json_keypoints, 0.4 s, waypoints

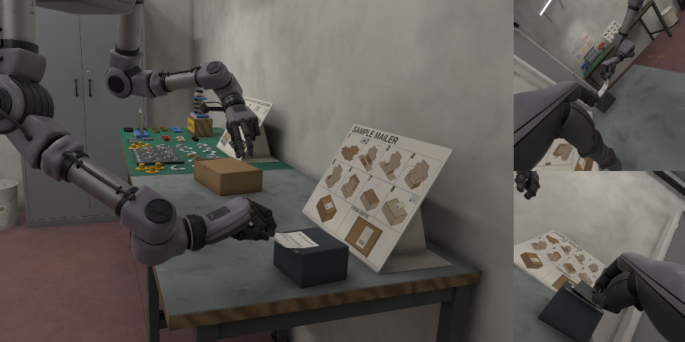R 456 -144 103, 68 48 -56, 46 33 83, 0, tips 15 43 123, 21 54 125, 5 53 124, -12 42 56, -27 39 52. L 333 196 193, 26 -17 -95, -38 89 -26, 96, tips 15 12 123, 26 -104 125, 5 -106 126, -11 -40 66, -27 -37 59. Base. Camera 584 -968 420, -17 96 -23, 98 18 3
{"right": {"points": [374.5, -201.5, 170.0, 451.1, -147.5, 94.5, 460.2, -141.0, 111.0], "thumb": [14.9, 42.8, 123.3], "index": [21.1, 54.2, 124.8], "middle": [5.0, 53.2, 124.3], "ring": [-11.7, 42.1, 56.3], "little": [-27.5, 39.1, 51.7]}, "left": {"points": [301.9, 216.6, 307.6, 311.0, 247.7, 178.3, 354.8, 144.6, 208.6], "thumb": [14.9, 11.9, 123.1], "index": [25.8, -104.0, 124.9], "middle": [5.0, -106.4, 125.5], "ring": [-11.3, -40.2, 66.0], "little": [-27.0, -37.3, 59.1]}, "base": [0.0, 0.0, 0.000]}

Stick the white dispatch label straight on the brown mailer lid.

{"right": {"points": [368.8, -204.7, 241.0, 439.5, -154.2, 157.6, 449.7, -146.9, 173.1], "thumb": [16.8, 52.6, 119.4], "index": [20.2, 47.7, 122.3], "middle": [5.0, 48.0, 121.6], "ring": [-11.6, 42.1, 56.4], "little": [-27.2, 38.9, 51.6]}, "left": {"points": [301.6, 216.4, 307.4, 310.9, 247.4, 178.1, 354.5, 144.7, 208.3], "thumb": [15.0, 11.6, 123.4], "index": [26.3, -106.1, 124.7], "middle": [5.0, -105.8, 125.5], "ring": [-11.4, -40.3, 65.5], "little": [-27.3, -37.3, 59.2]}, "base": [0.0, 0.2, 0.000]}
